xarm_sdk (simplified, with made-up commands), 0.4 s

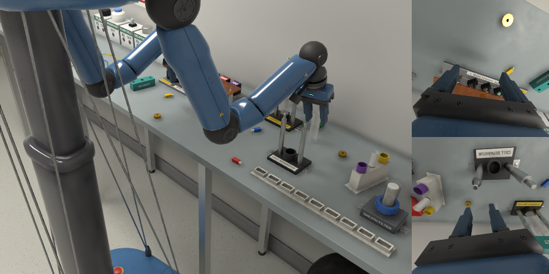R 506 -401 154, 22 -10 -97, 1 99 -10, 39. L 494 121 117, 13 -3 -99, -4 100 -4, 91. Base. Camera -565 -800 824, 65 50 -56, 61 -79 0
right.set_servo_cartesian([505.9, -401.3, 153.8, -174.2, 12.7, -179.3])
right.set_gripper_position(352)
left.set_servo_cartesian([494.1, 120.9, 116.9, -177.9, 7.5, -177.4])
left.set_gripper_position(820)
base.move(0.0, 0.0, 0.0)

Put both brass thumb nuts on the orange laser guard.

right.set_servo_cartesian([553.2, -450.3, 98.2, -177.6, 4.7, -179.5])
left.set_servo_cartesian([442.2, 140.3, 90.4, -177.9, 3.9, -164.2])
left.set_gripper_position(363)
base.move(0.0, -0.3, 0.0)
